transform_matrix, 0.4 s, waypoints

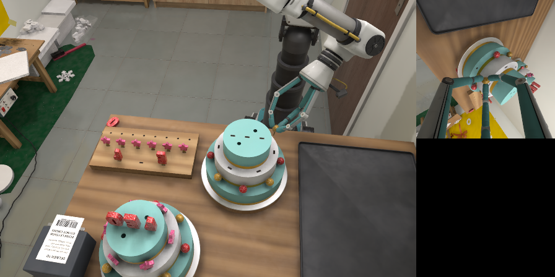R 457 -14 960, 56 -45 -69, 59 -37 72, 12, tips 0 -12 199, 11 6 198, -11 6 199. Base. Camera 1036 -24 1638, -58 -20 -79, -27 96 -4
matrix: 0.580 0.590 0.562 0.457 0.813 -0.371 -0.449 -0.014 -0.056 0.717 -0.695 0.960; gripper: 0.012; thumb: 0.000 -0.012 0.199; index: 0.011 0.006 0.198; middle: -0.011 0.006 0.199
base: 0.000 0.000 0.000

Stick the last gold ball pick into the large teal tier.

matrix: 0.578 0.592 0.562 0.463 0.815 -0.374 -0.444 -0.018 -0.052 0.714 -0.698 0.949; gripper: 0.000; thumb: 0.000 -0.005 0.196; index: 0.002 0.001 0.195; middle: -0.001 0.000 0.195
base: 0.000 -0.001 0.000
